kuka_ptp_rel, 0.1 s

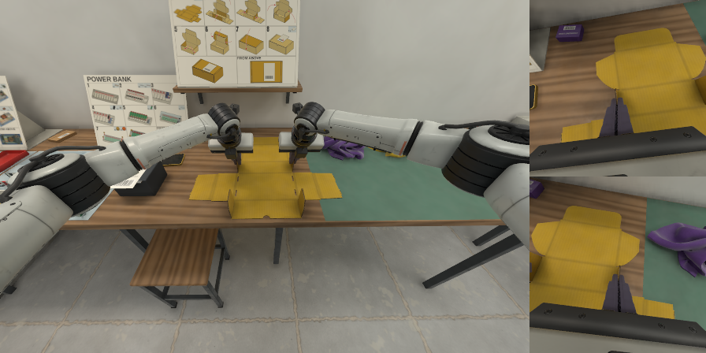R joints 90 19 -97 68 -112 64 55, 689 -107 43, 50 1 -86, 2 -100 0, 2. L joints 80 17 -80 68 -126 74 53, 685 102 42, 50 2 -87, 2 -100 -1, 2. Torso joints 302. Base. Head 0 43. Camera 152 -1 456, 73 0 -68, 0 -100 0

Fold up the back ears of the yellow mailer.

R: PTP_REL {A1 0.04, A2 0.13, A3 0.00, A4 0.21, A5 -0.04, A6 0.01, A7 0.10}
R: GRIP(33.8)
L: PTP_REL {A1 0.03, A2 0.02, A3 -0.01, A4 0.14, A5 -0.04, A6 0.08, A7 0.10}
L: GRIP(34.0)
